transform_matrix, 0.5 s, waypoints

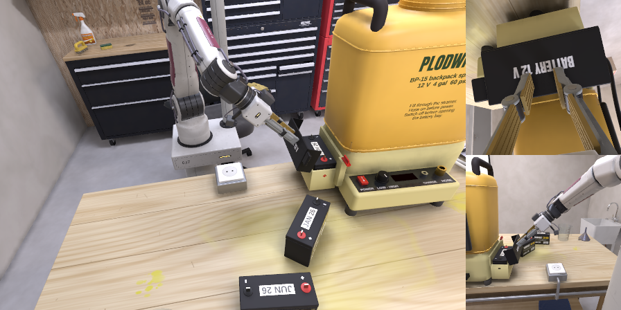R 432 310 193, 4 70 -71, -100 7 0, 30. Camera 1050 74 635, -78 7 -62, 15 99 -7
matrix: -0.049 -0.998 0.044 0.432 -0.711 0.066 0.701 0.310 -0.702 0.003 -0.712 0.193; gripper: 0.030

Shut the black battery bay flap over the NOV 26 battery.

matrix: -0.048 -0.998 0.044 0.437 -0.707 0.065 0.705 0.380 -0.706 0.002 -0.708 0.190
